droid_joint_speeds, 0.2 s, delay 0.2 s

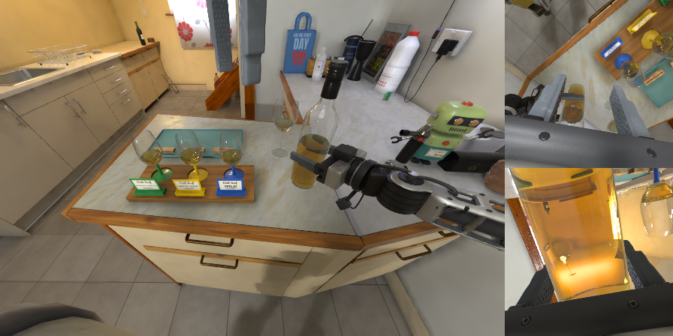R joints 65 56 -85 119 -14 -14 -94, 491 -49 136, 63 76 -14, -77 64 0, 73. L joints 129 27 -83 94 -52 109 -149, 343 82 355, 0 0 -100, 71 71 0, 55. Torso joints 479. Base. Head 12 44. Camera 121 17 406, 71 15 -69, 20 -98 0

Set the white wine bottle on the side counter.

[0.05, -0.07, 0.08, -0.48, 0.06, -0.08, 0.08, 0.43, 0.00, 0.01, 0.00, 0.00, 0.00, 0.00, 0.00, 0.50, 0.000, 0.000, 0.000, 0.00, 0.00, 0.00]
